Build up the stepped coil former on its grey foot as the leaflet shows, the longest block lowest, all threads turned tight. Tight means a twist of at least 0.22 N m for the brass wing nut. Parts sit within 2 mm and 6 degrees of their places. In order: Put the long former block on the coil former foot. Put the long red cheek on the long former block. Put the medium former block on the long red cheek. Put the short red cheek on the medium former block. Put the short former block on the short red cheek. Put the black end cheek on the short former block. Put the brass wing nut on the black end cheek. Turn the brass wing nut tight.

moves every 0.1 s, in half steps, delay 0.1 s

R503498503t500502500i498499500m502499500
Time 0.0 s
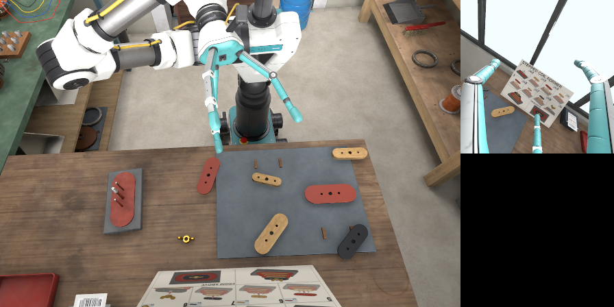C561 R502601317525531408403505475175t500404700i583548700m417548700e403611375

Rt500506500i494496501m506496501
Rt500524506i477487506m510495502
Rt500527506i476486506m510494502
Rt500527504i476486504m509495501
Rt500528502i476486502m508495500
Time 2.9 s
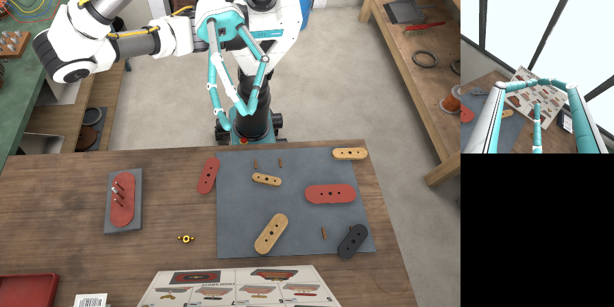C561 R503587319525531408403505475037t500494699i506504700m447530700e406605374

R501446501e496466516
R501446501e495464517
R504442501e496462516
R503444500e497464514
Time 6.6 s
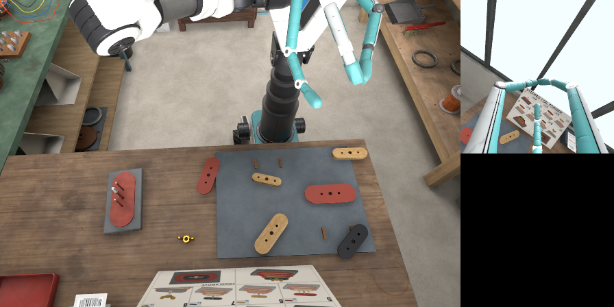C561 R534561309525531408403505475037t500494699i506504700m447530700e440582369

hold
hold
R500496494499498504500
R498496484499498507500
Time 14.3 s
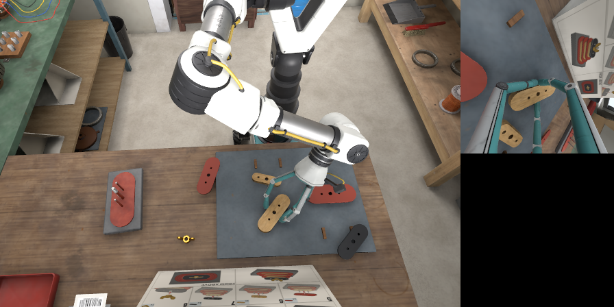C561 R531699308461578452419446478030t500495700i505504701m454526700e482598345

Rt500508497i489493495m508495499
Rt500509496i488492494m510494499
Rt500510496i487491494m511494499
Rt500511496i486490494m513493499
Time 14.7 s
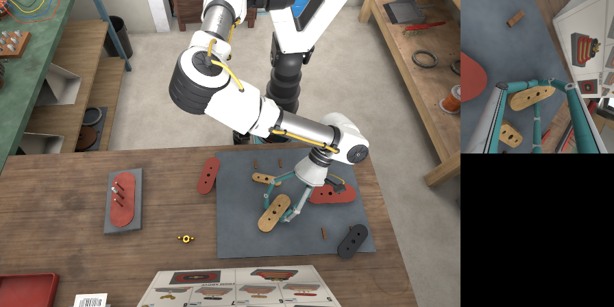C561 R531699308461578452419446478028t500497699i504504700m455525699e482598345

Ri486490493
Ri485490493
Rm513493499
Rt500511496m514493499
R503490503i484489493m514492499
R501474501t500512495i484489492
R494452503500494500500m515492498
R483432506500488500500i483489492
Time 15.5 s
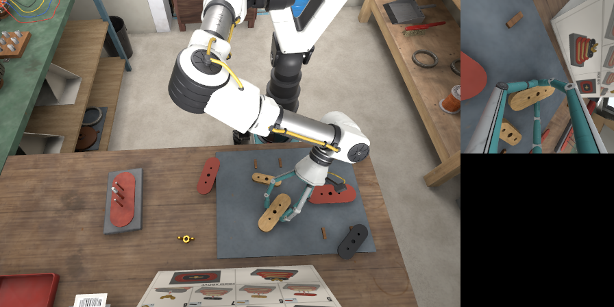C561 R531697308461578452419446477027t500497699i504504700m455525699e482597345

R462418510500482500500t500513495
R435412515500478500500m516491499
R411414520500476500500i482488491m517491498
R394424523500476500500e357448578
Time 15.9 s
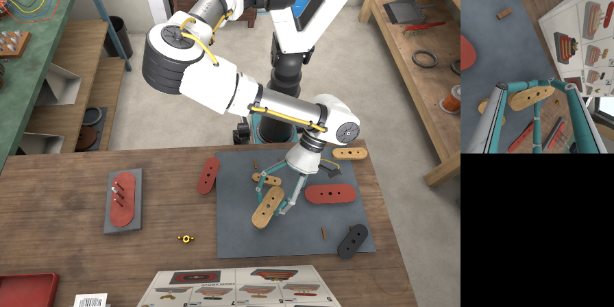C561 R524684309467578448422446469027t500497699i504504700m456525699e471588349

R384436524500478500500t500514494e350460594
R377448523500480503500i481487490m518490498e349476607
R374456523500480503500e348498622
R374462523500482503500i481487491e351514636
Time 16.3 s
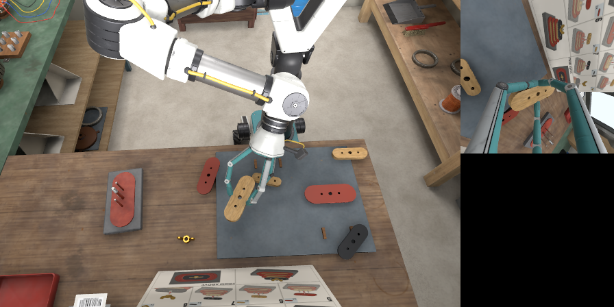C561 R504673312474578444427446458027t500497699i504504700m456525699e446580365

R373466524501482501500e357536653
R373470524501484501500
R373476524500484500500e377596679
R373480524499484501500
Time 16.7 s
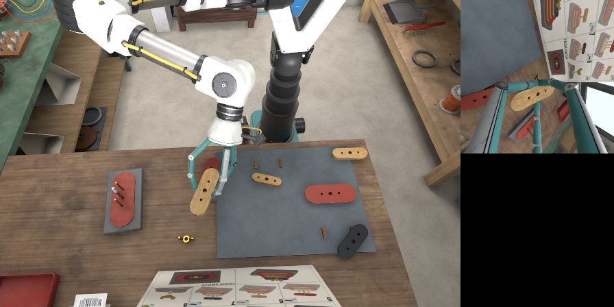C561 R481668316480579442432446450027t500497699i504504700m456525699e421585390

R370484524499484501500
R367484525500484503500
R369486523500482503500e470626674
R369490523500482503500e490620657
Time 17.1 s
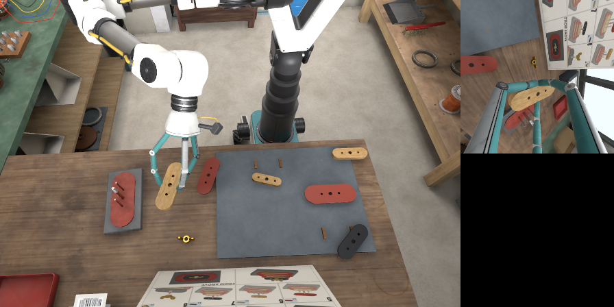C561 R459665320486579440437446444027t500497699i504504700m456525699e406604421

R370494524499482501500
R369496523499480501500
R367498525499478501500e520568603
R366500523499478501500e521554582
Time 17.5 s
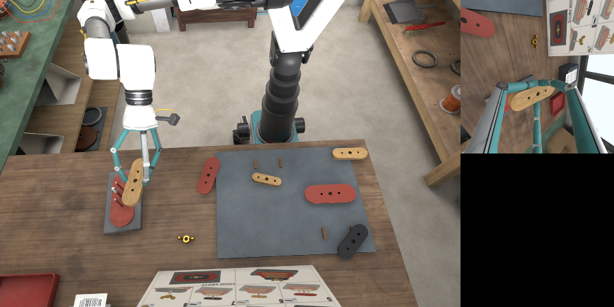C561 R436665323493578438445446437027t500497699i504504700m456525699e405622446

R374506523500476503500e519546563
R389510520500474503500m518491498e515530542
R415512515500476503500e510522527
R444512509499478501500
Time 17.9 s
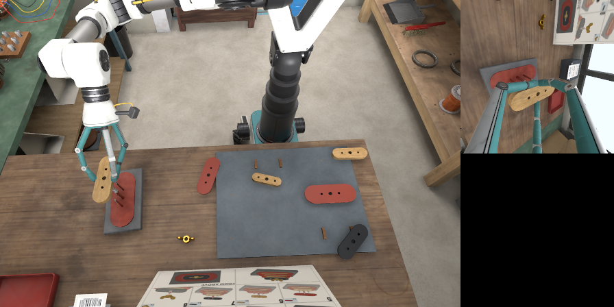C561 R415666327502579438455446429027t500497699i504504700m456525699e409630458

R470508505499484501500
R487506504499490501500
hold
hold
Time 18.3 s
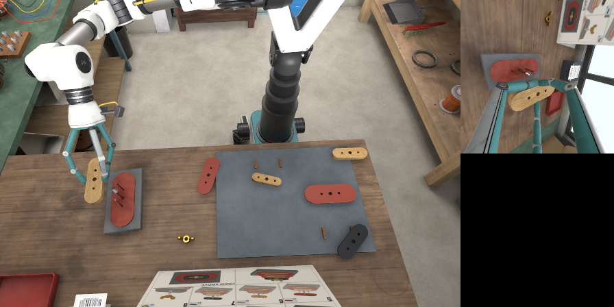C561 R410668328507578438461445426027t500497699i504504700m456525699e409632459

hold
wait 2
R503496503500498500500
R504496501
hold
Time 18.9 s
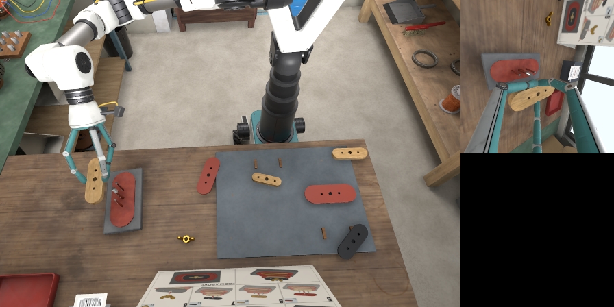C561 R410668328507578438462445426027t500497699i504504700m456525699e409632460

hold
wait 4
R510500501
R518506498
R528514497497500500500
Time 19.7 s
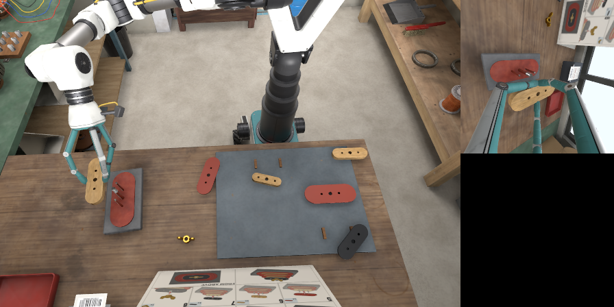C561 R410668327508578438462445426027t500497699i504504700m456525699e409632459

R534518494494500500500
R532518495
R531516497e504514504
R524514498497500500500e504512501
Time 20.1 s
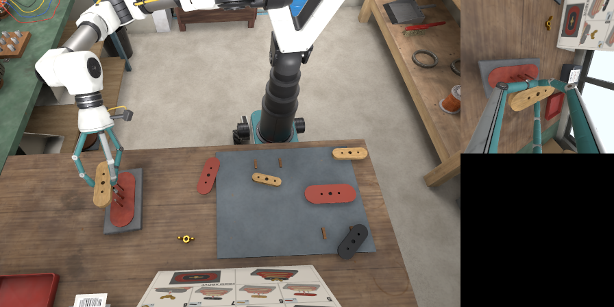C561 R415672326508577437462444427027t500497699i504504700m456525699e410632460

R516512498
R507512501
R503508503
R503508503
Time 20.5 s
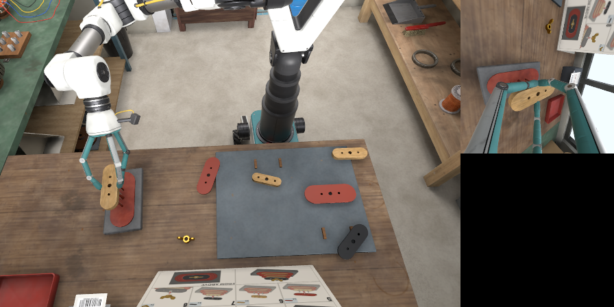C561 R418674326508576436462443427027t500497699i504504700m456525699e410633460

R503506503
R503506503
R503504503
hold
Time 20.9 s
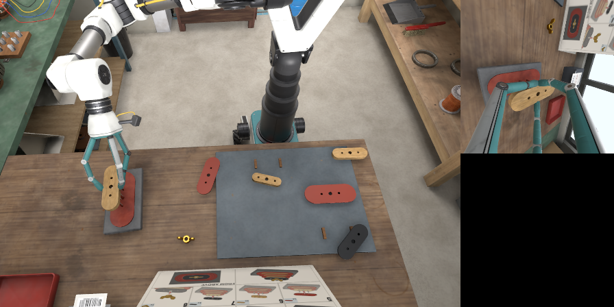C561 R418676326508576436462443427027t500497699i504504700m456525699e410633461

hold
hold
R501504501499500501500
R501514501
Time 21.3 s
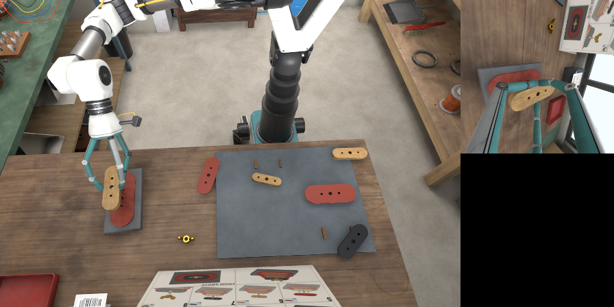C561 R418677326508576436462443427027t500497699i504504700m456525699e410633461

R501522501
R503528503499500501500e504512504
R503536503e506516506
R503542503
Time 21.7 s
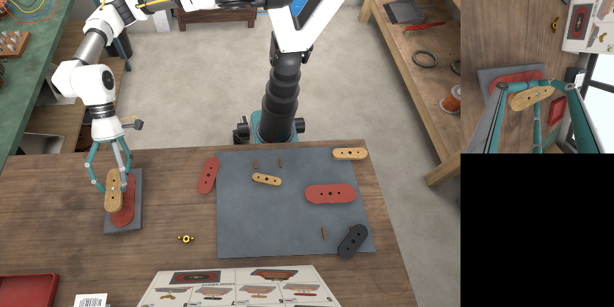C561 R418681326507576435463442428027t500497699i504504700m456525699e410634461

R501548501
R501548501e499494501
R503544503e497490500
R503536503e494482500
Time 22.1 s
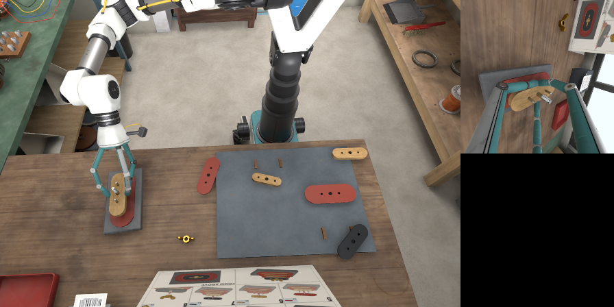C561 R418690325507576435463442428027t500497699i504504700m456525699e411635462

R503524503e494482497
R503516503e494482497
R503508503e496486499
Re499496499
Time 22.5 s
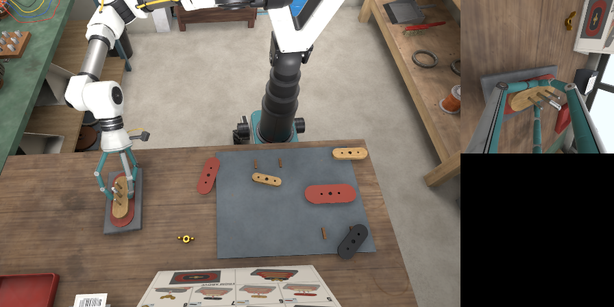C561 R418695326507576435463442428027t500497699i504504700m456525699e410632462

hold
hold
Rt500496501i502499500m491505500
hold
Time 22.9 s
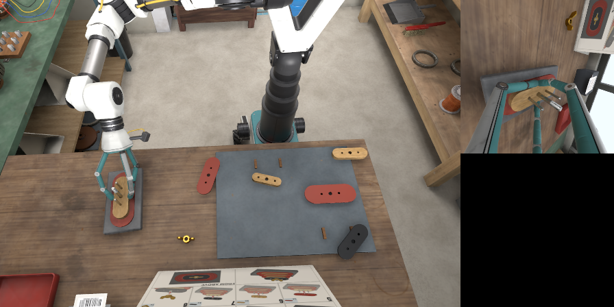C561 R418695326507576435463442428027t500497699i504504700m456525699e410631462

Rm491505500
Rt500498500i500499499m491505499
Rt500497500m492505499
Rt500496501m494503500
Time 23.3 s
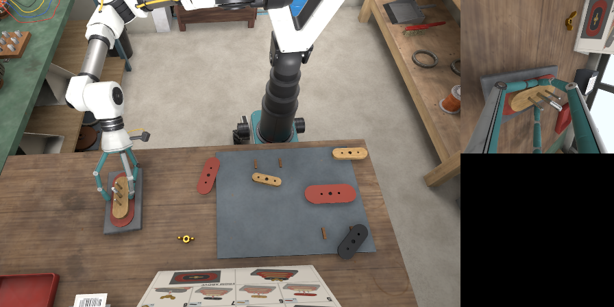C561 R418695326507576435463442428039t500495699i506504700m443532699e410631462

Rm497502501
Rt500495502m498501501
Rt500495502
hold
Rt500496502
Rt500497502
hold
Rt500497501
R504492501
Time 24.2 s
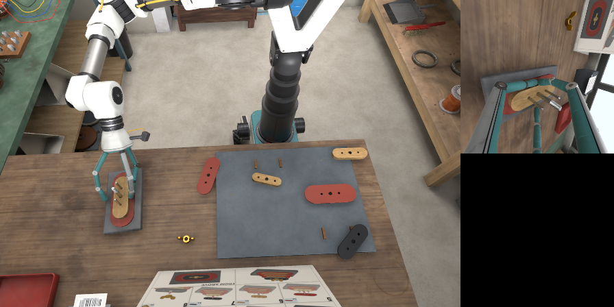C561 R418695326507576435463442428044t500494700i506504700m438535700e410631462

R506480503t500496500
R507458501
R507430501t500500499e499494501
R507416501501498504500t500503499e497492497
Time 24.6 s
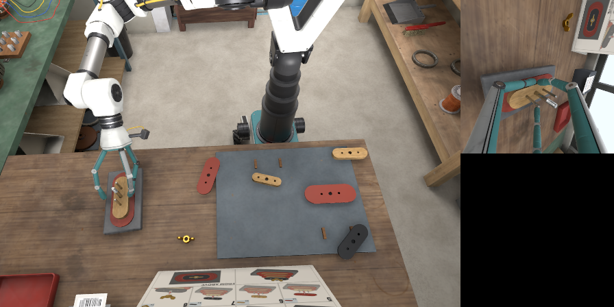C561 R418691326507576435463442428046t500490700i506504700m438535700e410630462

R509416503502496513500e496488493
R518432501503492523500t500502500e493482487
R531452502506488534500e490478479
R548468502506486540500
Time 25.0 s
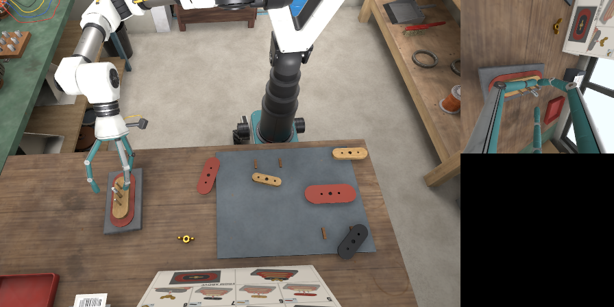C561 R420678326503577436470440426044t500493699i506504700m438535700e409628461

R565478505508484544500
R584482506512484542500
R602482507519480538500
R617484505524478529500e484442390
